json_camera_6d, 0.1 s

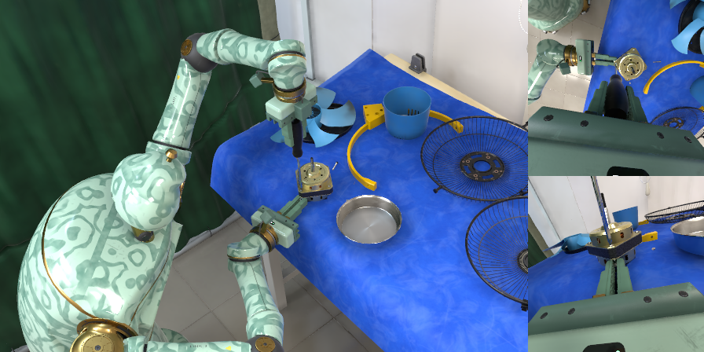R 89 63 1688, 64 -59 49, 76 39 -52, 6. L 70 -89 1546, 12 70 70, 72 -55 43, 29. Camera 1253, -12 -71 -70
{"right": {"position": [0.089, 0.063, 1.688], "rotation": [-0.116, -0.705, -0.699, 0.757, 0.393, -0.522], "gripper": 0.006}, "left": {"position": [0.070, -0.089, 1.546], "rotation": [-0.684, -0.457, 0.569, 0.720, -0.546, 0.428], "gripper": 0.029}}

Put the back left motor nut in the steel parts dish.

{"right": {"position": [0.078, 0.073, 1.680], "rotation": [-0.117, -0.704, -0.700, 0.756, 0.394, -0.522], "gripper": 0.000}, "left": {"position": [0.071, -0.089, 1.544], "rotation": [-0.685, -0.455, 0.568, 0.719, -0.545, 0.430], "gripper": 0.000}}
